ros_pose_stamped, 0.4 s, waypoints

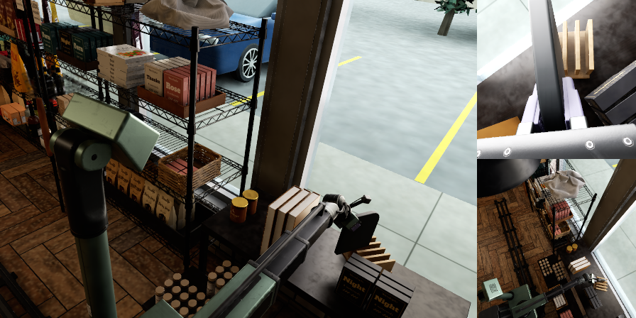R 878 -31 139, 63 -32 -71, -45 -89 0, 18. Base. Camera -257 -281 1007, 69 51 -51, 64 -77 10
pose: {position: {x: 0.8779, y: -0.0315, z: 0.1387}, orientation: {x: 0.899, y: -0.214, z: 0.371, w: 0.089}}
gripper: {position: 0.0179}
base: {forward: 0.0000, left: 0.0000, turn_left: 0.000}

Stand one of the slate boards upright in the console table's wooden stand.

pose: {position: {x: 0.9248, y: -0.0818, z: 0.1417}, orientation: {x: 0.885, y: -0.259, z: 0.373, w: 0.108}}
gripper: {position: 0.0003}
base: {forward: 0.0000, left: -0.0006, turn_left: 0.000}
